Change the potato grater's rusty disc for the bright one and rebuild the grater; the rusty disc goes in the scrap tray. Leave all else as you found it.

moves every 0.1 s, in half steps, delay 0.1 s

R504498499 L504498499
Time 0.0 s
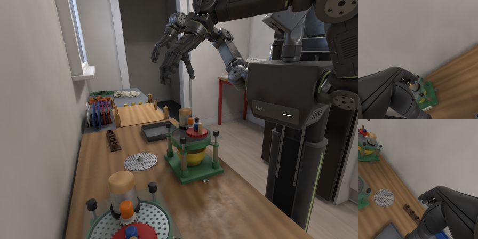C521 R478518499500600500417500444081t513490603i518589604m503590605r489590602l476588586e558497548 L495525391500600500583500556081t513510603i518411604m503410605r489410602l476412586e586481375

B495498499
B484492496
B469486492
B458481489
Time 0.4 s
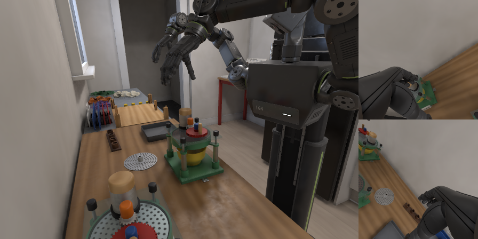C521 R480518503501600501417501445081t513490603i518589604m503590605r489590602l476588586e560497551 L496526394501600501583499555081t513510603i518411604m503410605r489410602l476412586e587481377

B453479488
B457480489
B468485492
B484493496
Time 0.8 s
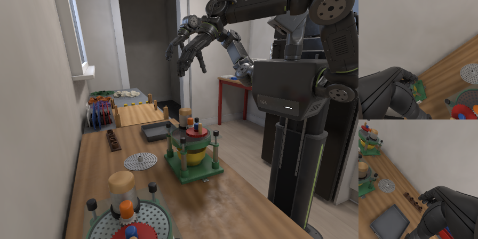C521 R495518528500600499415499448081t513490603i518589604m503590605r489590602l476588586e574498570 L507524419500600499585501552081t513510603i518411604m503410605r489410602l476412586e595481396

hold
hold
L498502494
hold
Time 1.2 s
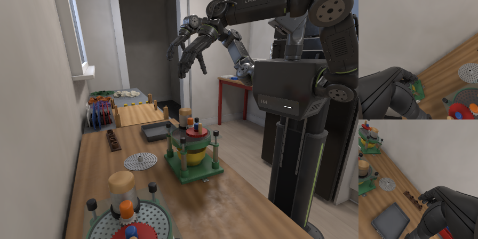C521 R495518527500600500415501448081t513490603i518589604m503590605r489590602l476588586e577497574 L507525418500600500585499552081t513510603i518411604m503410605r489410602l476412586e597481399

hold
hold
hold
hold
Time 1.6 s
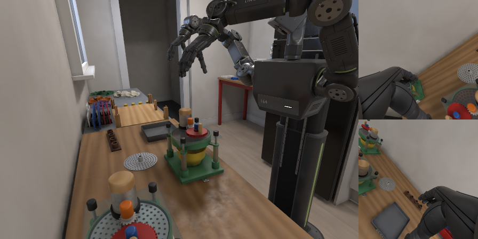C521 R495518529500600500415500448081t513490603i518589604m503590605r489590602l476588586e577497574 L507525420500600500585500552081t513510603i518411604m503410605r489410602l476412586e597481399

hold
hold
hold
L504498501
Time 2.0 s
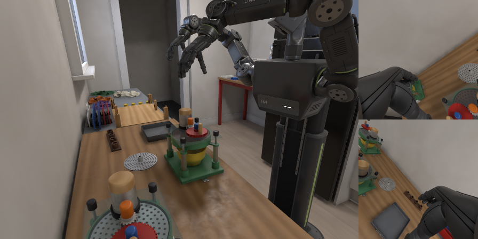C521 R495518528500600500415500448081t513490603i518589604m503590605r489590602l476588586e577497574 L507525419500600500585500552081t513510603i518411604m503410605r489410602l476412586e597481399

Lr500503501
Li501500500m501500500r500520500l501510505
Li502500500r501549484l504536503
Lm502500500r502550462l506553484
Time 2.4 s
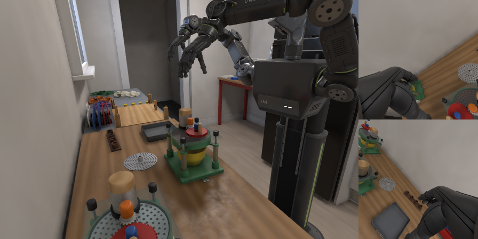C521 R495518528500600500415500448081t513490603i518589604m503590605r489590602l476588586e577497574 L507525419500600500585500552081t513510603i518411604m504410605r489425603l477419589e597481399

Lr502531458l504541461
Ll502517464
Ll500501480
Ll501500496
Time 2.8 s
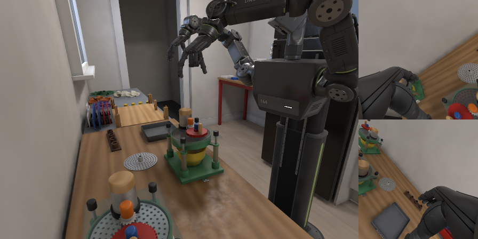C521 R495518528500600500415500448081t513490603i518589604m503590605r489590602l476588586e577497574 L507525419500600500585500552081t513510603i520411604m505410605r492467560l482468554e597481399

Lr500499496l500499498
Rr500497501 Lr500500498l500500499
Ri501500500m501500500r500480500l501490505
Ri502500500r501451484l504464503 Lr500500499l500500499
Rm502500500r502450462l506447484
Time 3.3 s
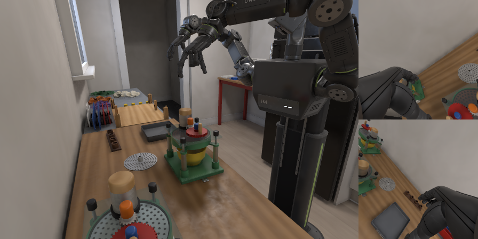C521 R495518528500600500415500448081t513490603i518589604m504590605r489583603l477586587e577497574 L507525419500600500585500552081t513511603i520411604m506410605r492467557l482468551e597481399

Rr502470459l504459461
Rr501492473l502483463
Rl500499481
Rr500500498l500501495
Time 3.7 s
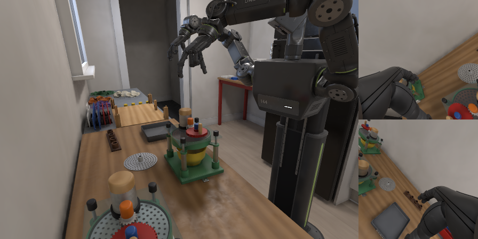C521 R495518528500600500415500448081t513490603i520589604m505590605r491534561l482531556e577497574 L507525419500600500585500552081t513511603i520411604m506410605r492467556l482467550e597481399

Rr500500498l500501498
R502502501498500501500
R502508508496502499500r500500498
R503516516491504498500r500500498
R503526524486504496500e499540525
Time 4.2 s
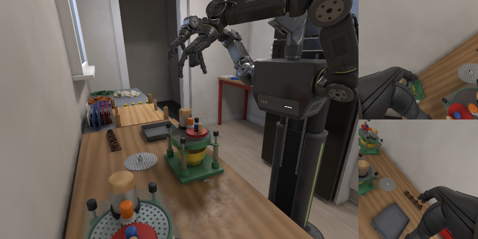C521 R495518529500600499414500448081t513489603i520589604m505590605r491533557l482533550e577498574 L507525419500600500585500552081t513511603i520411604m506410605r492467556l482467550e597481399

R504538528480504496500e498558534
R502552527475504493500e493574540
R499564519472502492500e489586541
R497574505470500490500e478596538
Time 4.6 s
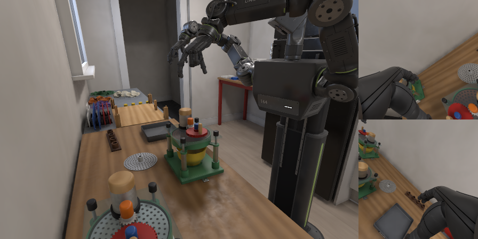C521 R495524533503599489413497450081t513489603i520589604m505590605r491533556l482533550e577506579 L507525419500600500585500552081t513511603i520411604m506410605r492467556l482467550e597481399

R494580485469494488500e466606533
R491582463469490488500e456610526
R492580438469484488500e439610514
R492572411472478490500e428604503
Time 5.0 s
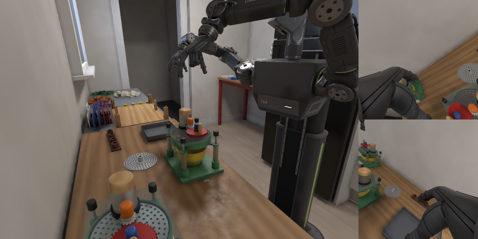C521 R494537532509596472414493450081t513489603i520589604m505590605r491533556l482533550e573522585 L507525419500600500585500552081t513511603i520411604m506410605r492467556l482467550e597481399

R495560387477472492500e414594490
R502544368484466496500e403576477
R510528357492462500500e398556466 Le499506502
R519514353497460503500e397534456 Le499504502
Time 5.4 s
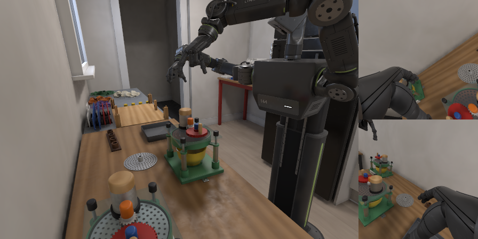C521 R493548515519590460421490439081t513489603i520589604m505590605r491533556l482533550e561538584 L507525419500600500585500552081t513511603i520411604m506410605r492467556l482467550e597481399

R526500357504462507500e400506453
R533492365510464512500e410482450
R537488380515468516500e419468447
R539484399521472521500e433452451 Le497498503
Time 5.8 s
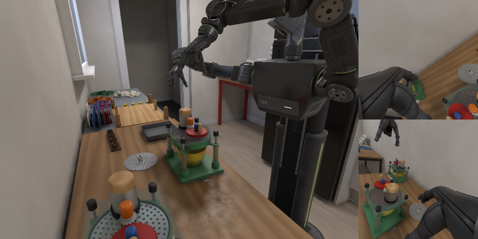C521 R496549492524591466436489424081t513489603i520589604m505590605r491533556l482533550e545541577 L507525419500600500585500552081t513511603i520411604m506410605r492467556l482467550e597481399

R536484418523476522500e449440455
R531482436526482526500e463426459
R528480454526488526500e478422467
R521484471526494524500e491428476
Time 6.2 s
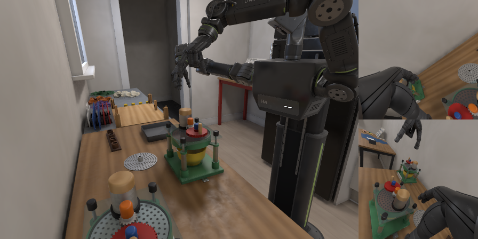C521 R501548478518596480449492414081t513489603i520589604m505590605r491533556l482533550e535533569 L507525419500600500585500552081t513511603i520411604m506410605r492467556l482467550e597481399

R514484483523498522500e501432481
R510486493520500519500e506440486
R506488498515500516500e510450491
R504490501512502513500e511460495
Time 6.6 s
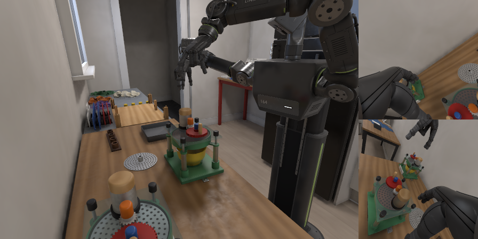C521 R503545474506600494452498412081t513489603i520589604m505590605r491533556l482533550e534522566 L507525419500600500585500552081t513511603i520411604m506410605r492467556l482467550e597481399

hold
R504496501
hold
hold
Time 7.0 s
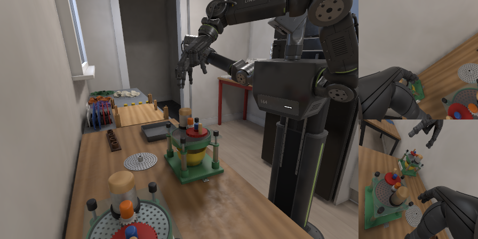C521 R503544475501600499452500412081t513489603i520589604m505590605r491533556l482533550e536517565 L507525419500600500585500552081t513511603i520411604m506410605r492467556l482467550e597481399

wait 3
R506496500
hold
hold
R504498499
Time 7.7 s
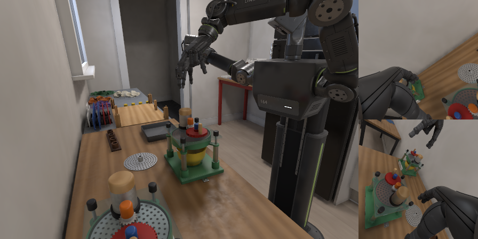C521 R503544475500600500452500412081t513489603i520589604m505590605r491533556l482533550e536517565 L507525419500600500585500552081t513511603i520411604m506410605r492467556l482467550e597481399

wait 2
R520518496501492502500t500504501i500493501m500496500 L503510503500504500500t500496501i500507501m500504500
R538540493501486502500t500509501i500488501m500491500e492536507 L503524510500508500500t500491501i500512501m500509500
R556572483501476502500t500511501i500486501m500488500e485552505 L501544518500512500500t500489501i500514501m500512500
R558594472502470499500t500513500i500489500m500488500e477556499 L499560525500516500500t500487500i500511500m500512500
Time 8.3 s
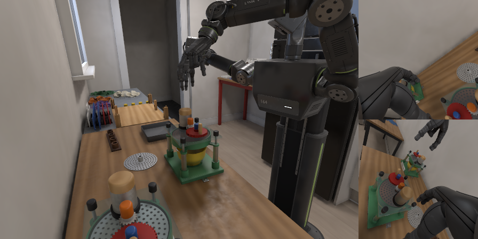C521 R506548474500600500456500410073t513496604i520579605m505583605r491533556l482533550e535519566 L507527420500600500587500550072t513504604i520421605m505417605r492467556l482467550e597481399

R549608454500466500500t500512500i500489500m500488500e468538483 L498572530500520500500t500488500i500511500m500512500e477526478
R532610440500466500500t500512500i500489500m500488500e459522466 L498578530501524502500t500488500i500511500m500512500e473532473
R517596437500470500500t500512500i500490500m500488500 L499580532502524501500t500487500i500511500m500512500
R504578443500476500500t500504500i500495500m500495500 L499582532501524502500t500489500i500512500m500512500
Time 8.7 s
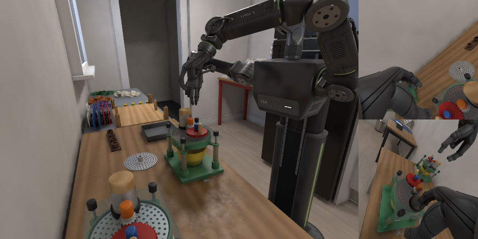C521 R513565467500600501473501404043t513511605i520565606m505568605r491533556l482533550e531525564 L506539425500600500592500540043t513489605i520435606m505433605r492467556l482467550e594484397

R501548462498484501500t500503500i500497500m500495500 L500582535500524500500t500490500i500511500m500512500
R501524481t500503500 L500582535500524500500t500490500i500506500m500505500
Ri500497499m500498499r500500499l501500499 L500582535500524500500t500497500i500504500m500506500e464542486
Rt500501500i500500499m500499500l501500500 L500582534502524501500t500496500i500505500m500505500e462548484
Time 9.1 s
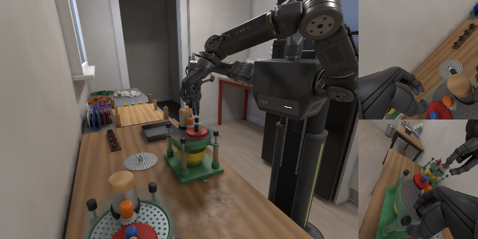C521 R513573461500600500481500402032t513516605i520560606m505561605r491533556l482533550e526525558 L505552430500600499596500527018t513476605i520447606m505444605r492467556l482467550e590489395

Rt500501500i500501500 L498576530502520501500t500495500i500506500m500506500
L499568523501514502500i500507500m500506500
L501552516500508500500t500494500i500507500m500506500
L503538511t500495500i500506500m500506500e480526497
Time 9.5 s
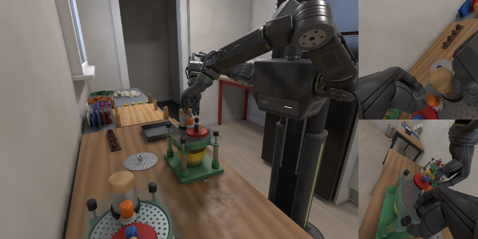C521 R513573461499600500482500402031t513517605i520561605m505561605r491533555l482533550e526525558 L505565435500600500599500517006t513472605i520454606m505452606r492467556l482467550e585495393

L501528504t500494500m500506500e484528490
L500522500t500494499e486528488
L499520496i500502500m500502499e488524489
L501524498t501492497i499503499m499503498r500499498l501500499
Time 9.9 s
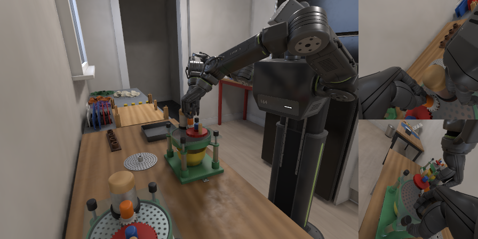C521 R513573461499600500481500402031t513518605i520561605m505561605r491533555l482533550e526525558 L504568436500600500599500516000t513467605i520459605m505458605r492467556l482467550e582499392

Lt501488496i499505498m499505498r500500497l501500498
L499524496t501488496
Lr500500498l501500498
Lm500503498r500500498l501500498
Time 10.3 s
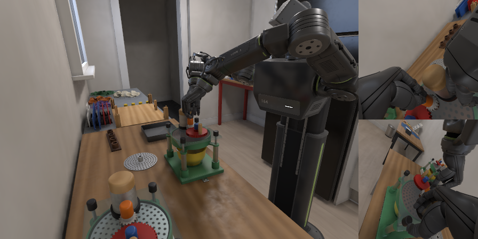C521 R514573461499600500482500402031t513518605i520561605m505561605r491533555l482533550e526525558 L505568436499600500599501516000t512466605i520460605m505460604r492467553l482467548e581501392

hold
Lr500500498l500500498
hold
R497500497 Lr500500498l500500498
R493502496
hold
R493502496 Lr500499499l500499499
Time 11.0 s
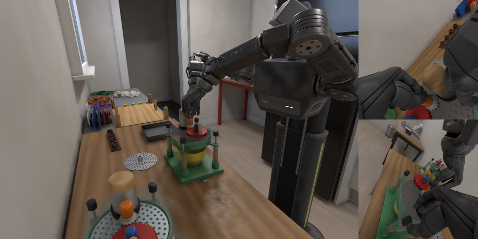C521 R513573461499600500481500402031t513518605i520561605m505561605r491533555l482533550e526525558 L505569436499600500599501516000t512466605i520460605m505460604r492467550l482467544e581501391

hold
hold
Lr500499499l500499499
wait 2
R499514498
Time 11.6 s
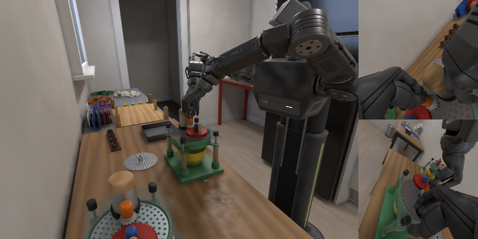C521 R513573461499600500481500402031t513518605i520561605m505561605r491533555l482533550e525525557 L505569436499600500599501516000t512466605i520460605m505460604r492465548l482466543e581501391

R499530498 Lr499499499l500499500
R499540498
R498540499502500499500t500503500i500498500m500498500
R498534499t500505500i500495500m500495500
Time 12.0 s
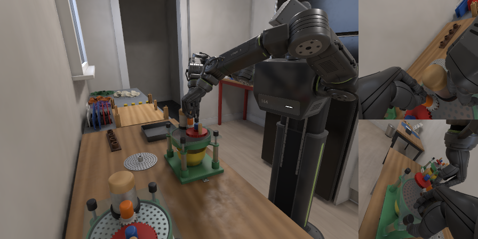C521 R513576461499600500481500402031t513518605i520561605m505561605r491533555l482533550e525526557 L505569436499600500599501516000t512466605i520460605m505460604r491465547l482465543e581501391

R498528499t500505500i500495500m500495500
R498518499t500505500i500495500m500495500
R498510499t500505500i500495500m500495500
Rt500504500i500495500m500495500
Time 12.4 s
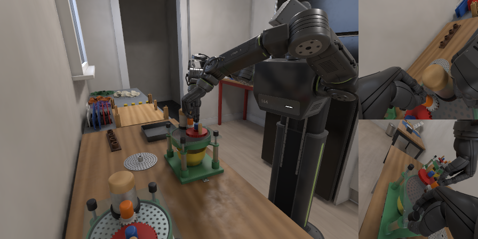C521 R513581461499600501482500402020t513523605i520556605m505555605r491533555l482533550e524527557 L505569436499600500599501516000t512466605i520460605m505460604r491464547l482465543e581501391

Rt500505500m500494500
Rt500505499i500497499m500497499
Rt501515495i499493497m499493496r500501498l500500498
Rt502524490i498488496m499489494r500500497
Rt502522491
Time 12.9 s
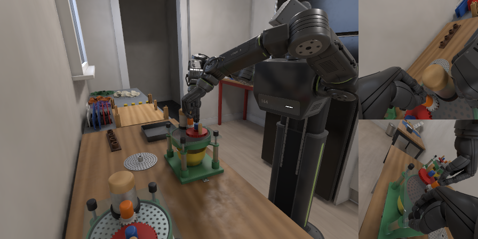C521 R513581461499600501482500402013t513527605i520552605m505552606r492534555l482533550e524528557 L505569436499600500599501516000t512466605i520460605m505460604r491464547l482465543e581501391

Rt503522491i498487496m500488495r500500498l501500498
Rt503522491r500500498
Rt503523490m500488494r500500498l501500498
R499498498
R499494498t503524490i497487495m499487494r500500498l500500498
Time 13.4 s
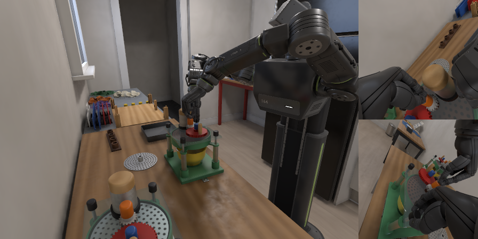C521 R513581461499600500482500402011t513528604i521551605m505551605r492533551l483533546e524528557 L505569436499600500599501516000t512466605i520460605m505460604r491464547l482465543e581501391

R501492498t503524489r500500498
R501486498t504525489r500501498l500500498
R499480496
R499474496
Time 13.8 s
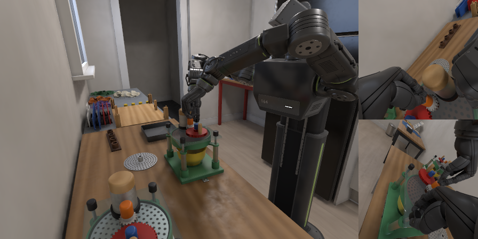C521 R513580461499600500482500402010t513528604i520551605m504551605r492534549l482533544e525528557 L504568436500600500599500516000t512466605i520460605m505460604r491464547l482465543e581501391

R497478497
R497476497t501524489i497486494r500501499l500501499
R498474499
R498480499
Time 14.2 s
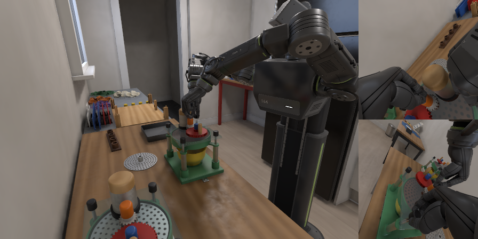C521 R513576461499600500482500402010t514529604i520552605m504551605r492535548l482534543e525526557 L504569436499600500599501516000t512466605i520460605m505460604r491464547l482465543e581501391

hold
Ri498485494r499501499l500501500
hold
hold
R494486508t499521491i499486495m501489494
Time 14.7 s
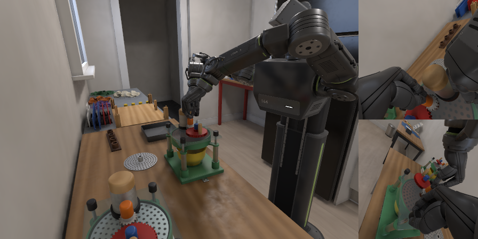C521 R513574461499600501481500402010t514529604i519552605m504551605r491536547l482535543e525526557 L504569436499600500599501516000t512466605i520460605m505460604r491464547l482465543e581501391

R488476524t499518493i499488496m501490495
R478500552t498516494i499490497m501491496
R470538576t499514495m500492496
R466576588t499514495i498491497
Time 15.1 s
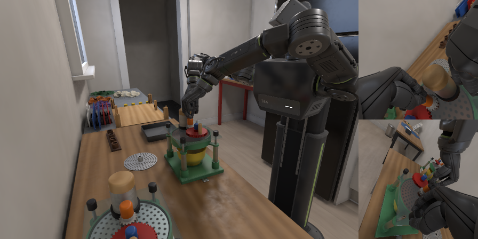C521 R511572465499600500481500402011t513528604i521552605m505551605r491536547l482535543e527528561 L504569436499600500599501516000t513466605i520460605m505460604r491464547l482465543e581501391

R465598586t500513496m500493497
R469616572i498493498
R476628553t501513496
R484636532t501513496
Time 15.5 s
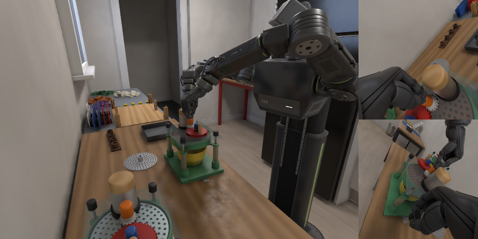C521 R506586479500600500482500402012t511527604i520551605m505551605r491536547l482535543e535539570 L504569436499600500599501516000t512466605i520460605m505460604r491464547l482465543e581501391

R492640515t501512496m500494497
R495634506
R499622502t501509497i499495498m500495498e475516478 Le494508502
R500596500t500503499i500498499m500498499
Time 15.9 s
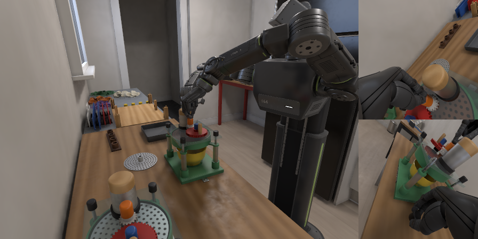C521 R504608483500600500482500402012t512527604i520551606m505551605r491536547l482535543e535542570 L504569436499600500599501516000t512466605i520460605m505460604r491464547l482465543e581501391

R500568500t500499500i500501500m500501500
R499538498t500499500i500501500
Rt500499500i500502500m500502500
Rt500498500i500503500m500503500
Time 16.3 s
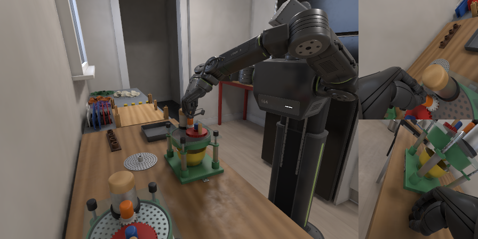C521 R504620483500600501482501402015t511525604i520552605m505553605r491536547l482535543e532544567 L504569436499600500599501516000t512466605i520460605m505460604r491464547l482465543e581501391

Rt500495500i499506500m500506500r500499501l500500501
Rt501493500i499507500m500507500
Rt501495500i500505500r500499505l501498504
Rr500499504l501497504
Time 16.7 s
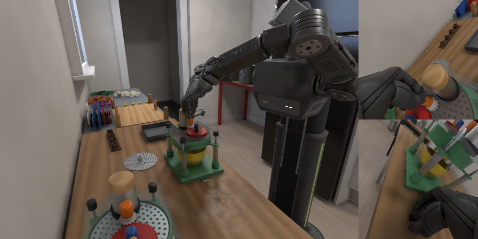C521 R504621483499600500482500402025t512520604i520558605m505558605r491535548l481535543e532544567 L504569436499600500599501516000t512466605i520460605m505460604r491464547l482465543e581501391

Rl501499504
R498488499r500499503l500500503
R497466497
R494436493
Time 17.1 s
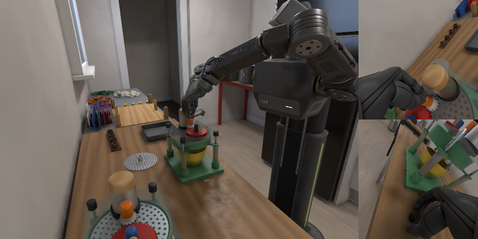C521 R504621483499600501482500402030t512518604i520561605m505561605r491534552l482533548e532544567 L504569436499600500599501516000t512466605i520460605m505460604r491464547l482465543e581501391

R486406489r500500502l500500501
R471390481
R456386471
R440392461
